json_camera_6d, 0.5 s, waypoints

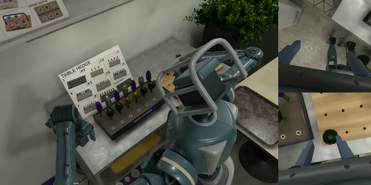R 235 -72 1331, -16 47 87, 77 -49 41, 52. L -210 211 815, 6 70 71, 53 -62 57, 110. Base. Camera 1897, -6 -70 -71
{"right": {"position": [0.235, -0.072, 1.331], "rotation": [-0.613, -0.734, 0.292, 0.774, -0.486, 0.406], "gripper": 0.052}, "left": {"position": [-0.210, 0.211, 0.815], "rotation": [-0.844, -0.348, 0.408, 0.534, -0.624, 0.571], "gripper": 0.110}, "base": [0.000, 0.000, 0.000]}

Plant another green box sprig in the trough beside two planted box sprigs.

{"right": {"position": [0.248, -0.073, 1.337], "rotation": [-0.608, -0.737, 0.295, 0.779, -0.482, 0.401], "gripper": 0.052}, "left": {"position": [-0.210, 0.212, 0.816], "rotation": [-0.844, -0.348, 0.408, 0.534, -0.624, 0.571], "gripper": 0.110}, "base": [0.000, 0.000, 0.000]}
